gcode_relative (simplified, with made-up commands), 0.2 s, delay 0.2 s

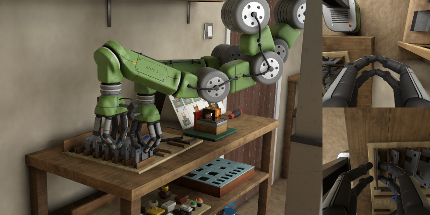R 366 302 70, 0 0 -100, 100 6 0, 14, tips 18 -15 146, 18 15 146, -18 15 147, -18 -15 147. L 330 504 136, 0 -1 -100, 0 100 -1, 0, tips 18 7 144, 18 -4 144, -18 -6 143, -18 6 143. Base. Camera -527 1432 536, 58 -79 -22, -80 -60 2

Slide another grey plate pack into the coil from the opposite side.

T1 G91 G1 X0.0 Y0.0 Z0.0 A0.0 B0.0 C0.0 S10.4
T1 M100 (thumb) 0.0 2.6 0.0
T1 M100 (index) 0.0 -3.5 -0.4
T1 M100 (middle) 0.0 -3.7 -0.1
T1 M100 (ring) 0.0 3.7 -0.1
T2 M100 (thumb) 0.0 -12.7 -6.1
T2 M100 (index) 0.0 17.6 -10.3
T2 M100 (middle) 0.0 18.4 -9.8
T2 M100 (ring) 0.0 -18.4 -9.8
